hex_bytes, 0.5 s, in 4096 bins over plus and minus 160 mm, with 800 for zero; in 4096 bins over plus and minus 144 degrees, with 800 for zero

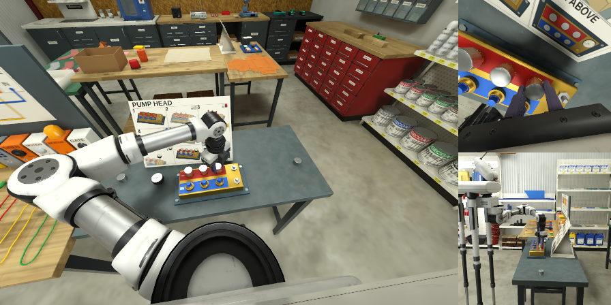R -48 525 368, 0 100 0, 65 0 76, 33. Base. Head -7 50. Camera 606, 0 76 65, 100 0 0

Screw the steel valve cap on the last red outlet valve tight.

8017FF8048038008C3CBC800800800800800
